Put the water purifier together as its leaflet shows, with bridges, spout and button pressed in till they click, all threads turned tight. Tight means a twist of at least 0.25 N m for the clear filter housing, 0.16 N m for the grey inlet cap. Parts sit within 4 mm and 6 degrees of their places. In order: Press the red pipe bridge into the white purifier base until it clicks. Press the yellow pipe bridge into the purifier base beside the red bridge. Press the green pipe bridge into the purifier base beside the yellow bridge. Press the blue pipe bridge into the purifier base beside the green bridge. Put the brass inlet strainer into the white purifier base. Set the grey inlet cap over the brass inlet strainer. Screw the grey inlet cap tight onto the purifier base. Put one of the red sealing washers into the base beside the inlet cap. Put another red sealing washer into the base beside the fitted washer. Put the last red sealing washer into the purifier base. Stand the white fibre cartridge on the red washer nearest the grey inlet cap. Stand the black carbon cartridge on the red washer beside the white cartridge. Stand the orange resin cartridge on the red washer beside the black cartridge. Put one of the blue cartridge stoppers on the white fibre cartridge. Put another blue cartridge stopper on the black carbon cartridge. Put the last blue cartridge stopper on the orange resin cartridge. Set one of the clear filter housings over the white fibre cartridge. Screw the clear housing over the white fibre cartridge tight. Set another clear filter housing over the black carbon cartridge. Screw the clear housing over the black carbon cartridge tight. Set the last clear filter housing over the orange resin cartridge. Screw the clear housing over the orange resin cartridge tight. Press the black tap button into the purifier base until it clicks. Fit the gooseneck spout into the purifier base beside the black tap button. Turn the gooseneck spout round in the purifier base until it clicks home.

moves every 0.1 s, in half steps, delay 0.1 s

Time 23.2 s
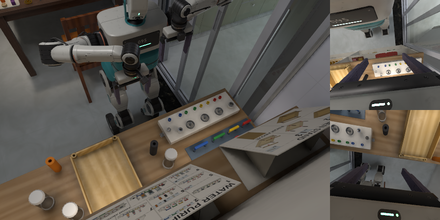C558 R484718400500600500413500450128e410664406 L529710460500600500587500549128e583655511

hold
R500494500 L500494500
R500482500e500482500 L500482500e500482500
R500466500e500464500 L500466500e500464500
R500452500e500456500 L500454500e500456500
R500450500e502456501 L500450500e498456499
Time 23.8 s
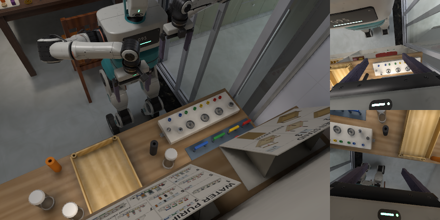C558 R484712400500600500413500451128e410660406 L529704460500600500587500549128e583651511

R500452500e502456501 L500452500e498458499
R500458500e500458500 L500458500e500458500
R500462500e498460499 L500462500e500458500
R500472500e497462497 L500470500e503460500
R500486500e498476499 L500486500e503476500
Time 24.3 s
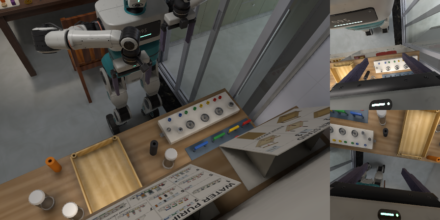C558 R484700400500600500413500450128e410648406 L529692460500600500587500549128e582640511

L500498500
hold
hold
hold
hold
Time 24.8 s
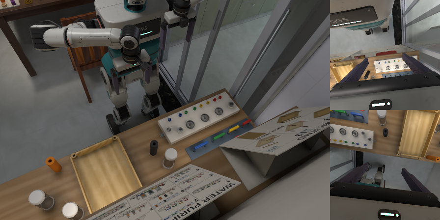C558 R484699400500600500413500451128e410645406 L529691460500600500587500549128e583637511

R500500500
R500504500501502498500
R500508500505506497500
R500514500510510495500e489524485
R500518500512514492500e484536481
R500522500515520492500e479540482
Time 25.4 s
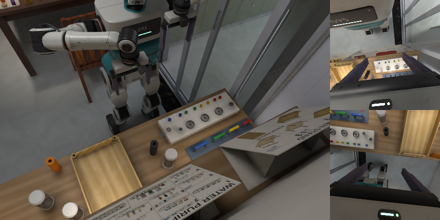C558 R484702400503600505411505455128e409648405 L529691460500600500587500549128e583636511

R500524500516524490500e476544482
R496526499520526489500e470550482
R493530496523530488500e465560483
R491534495525536490500e461562487
R487536494526540491500e456564493
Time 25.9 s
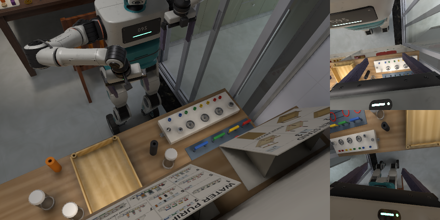C558 R482710399518596522403522486128e399665399 L529691460500600500587500549128e583637511

R482536490528544492500e450568500
R475538486531550495500e448570505
R467540483532554496500e443568514
R462542480531558498500e435562526
R452544480531560500500e432554536
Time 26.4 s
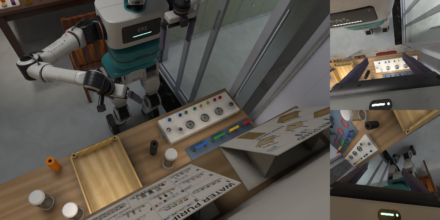C558 R476720396536587534409524534128e387680401 L529691460500600500587500549128e583637511

R443544477533562505500e434548543 Le502500501
R436544477532564509500e436538550 Le502500501
R427544477529566512500e438524557
R419542478528566516500e438512563 Le497502500
R412538480527566518500
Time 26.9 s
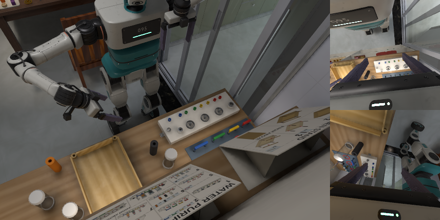C558 R458732389551580532446501584128e369691414 L529691460500600500587500549128e583637511

R409534483524566521500
R407530486522564524500e457474566
R405524487519560527500e465456562 Le503494500
R406516490516558527500e473444559
R400512493515560531500e482432555
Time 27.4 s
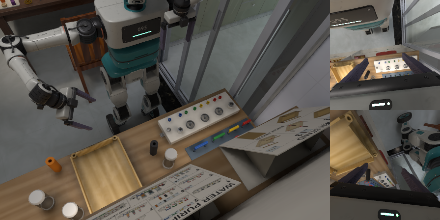C558 R435740385550585518503477597128e356686431 L529691460500600500587500549128e583636511

R409500496512554532500e491428548
R422496496508546531500e500432537
R430492495506542529500e506434529
R439488498505538528500e515430523
R447486497502534525500e520432517
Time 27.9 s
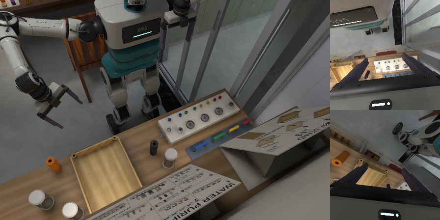C558 R411739384530595507555477581128e354668444 L529691460500600500587500549128e583637511

R457484498500528524500e524440512
R466484497499524523500e526446507
R474486496499520520500e527452502
R478486495498518517500e525458498
R485488495500514516500e524464497
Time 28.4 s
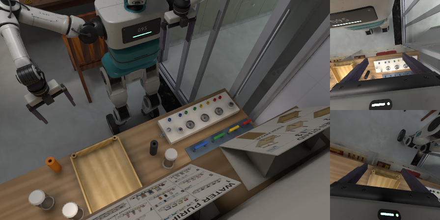C558 R401735383510599502576491565128e360651447 L529691460500600500587500549128e583637511

R490490497500510513500e521472497
R491494498498508509500e514482499
R494494498498504506500e510486501
R497498500499502504500
R500500500
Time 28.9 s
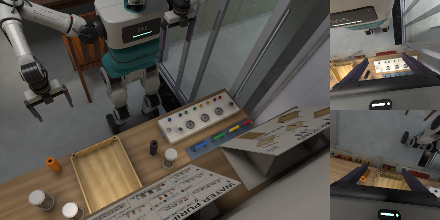C558 R399733382500600500581500558128e365644446 L529691460500600500587500549128e583636511

hold
hold
R500502497500500500460 L497502500500498500500
R499510486500500500460 L487516497500490500500
R499518473501500498460 L474532493500480500500
R499522467 L464546490500472500500
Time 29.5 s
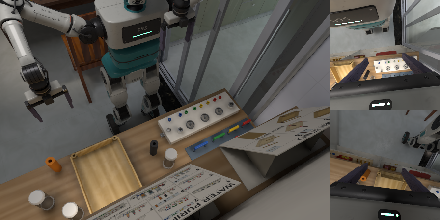C558 R399734380500600500581500558124e366646443 L527694460500600500584500554128e581636509

R499522470500500500460 L457554489500466500500
R502512483497500500460 L452558491500464500500e468482473
R500504494497500500460 L451558490499464502500e464480472
R500498500500500500477 L452558491499464502500e462484470
R500500500 L454558489499464502500e459486468
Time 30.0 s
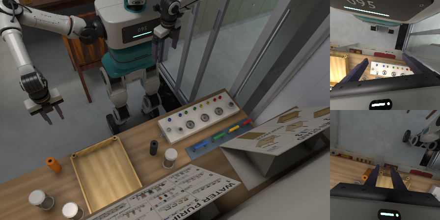C558 R399738375500600500581500558033e366648439 L516707457500600500565500576128e575632503

L452558488499464502500e453486465
R500500500 L452556488500464500500e450488463
L454558489500464500500e448490463
L454558489499464502500e445492463
L454558489499464502500e441494465
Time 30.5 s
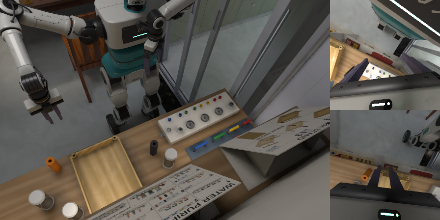C558 R399738375500600501582500558030e366648439 L503724454501600501535499594128e561629493

L454556489499464502500e438496465
L462544492499470502500e447500473
L473532495499480502500e462500480
L484518497499490502500e479502490
hold
